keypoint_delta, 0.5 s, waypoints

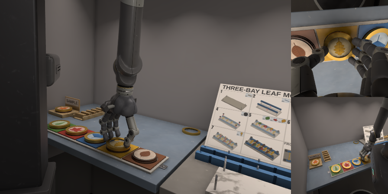R -79 304 737, -7 99 8, -77 -10 63, 64, tips 0 -42 176, 30 40 178, 0 46 179, -30 38 178. Base. Camera 358, 1 19 98, 100 -7 0

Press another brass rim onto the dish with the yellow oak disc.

R490505513505494491527510473t500519496i500492498m500486498r500494499 B500500500
